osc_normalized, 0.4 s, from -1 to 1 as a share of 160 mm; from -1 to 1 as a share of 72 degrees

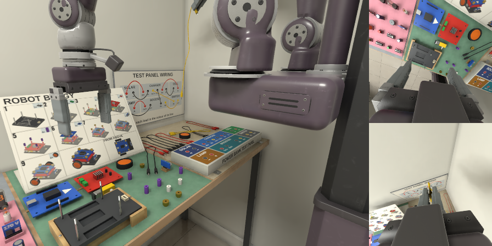R 564 -234 632, 80 -8 -59, -9 -100 0, 11. L 309 401 233, 1 0 -100, 30 -95 0, 94. Base. Camera -158 550 358, 68 -68 -27, -70 -71 1

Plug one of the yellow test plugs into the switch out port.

[0.000, 0.000, 0.000, 0.000, 0.000, 0.000, 0.79, 0.000, 0.000, 0.000, 0.000, 0.000, 0.000, -1.00, 0.000, 0.000, 0.000]
